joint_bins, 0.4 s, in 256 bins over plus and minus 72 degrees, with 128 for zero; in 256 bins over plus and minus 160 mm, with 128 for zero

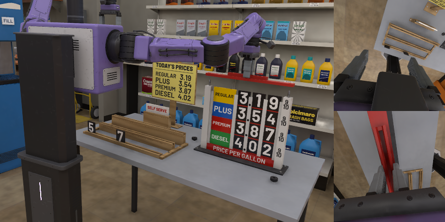R joints 82 85 116 79 -41 -138 -34, 435 -601 394, 0 1 -100, -98 18 1, 20. L joints 153 16 33 72 9 -112 61, 531 179 563, 0 0 -100, 0 -100 0, 94. Torso joints 821. Base. Camera -872 -810 558, 88 39 -26, 42 -91 4

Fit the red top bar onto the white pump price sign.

128 128 127 128 127 129 127 26 128 128 128 128 128 128 128 255 128 128 128 128
